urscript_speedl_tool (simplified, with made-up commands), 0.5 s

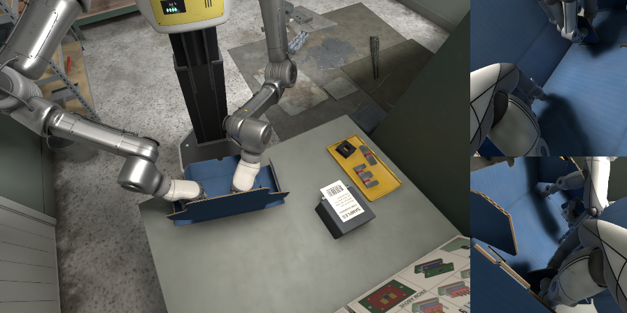R -156 731 250, 6 96 -26, 98 -1 21, 0, tips 18 43 122, 20 58 123, 7 49 68, -11 46 60. L -9 751 306, 0 100 -2, 33 2 94, 73, tips 9 12 132, 17 -109 135, 7 -47 80, -11 -44 71. Base. Camera 766, -3 86 51, 100 3 0

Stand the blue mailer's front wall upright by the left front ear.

right: speedl(in_tool([0.015, 0.001, 0.014, 0.00, 0.00, 0.00]), a=5)
right: rq_move(255)
right: set_thumb([0.000, 0.000, 0.000])
right: set_index([0.000, 0.000, 0.003])
right: set_middle([0.000, 0.000, 0.000])
right: set_ring([0.000, 0.000, 0.000])
left: speedl(in_tool([0.000, 0.000, 0.000, 0.00, 0.00, 0.00]), a=5)
left: rq_move(111)
left: set_thumb([0.000, 0.000, 0.000])
left: set_index([0.000, 0.000, 0.000])
left: set_middle([0.000, 0.000, 0.000])
left: set_ring([0.000, 0.000, 0.000])
set_base([0.000, 0.000, 0.000])
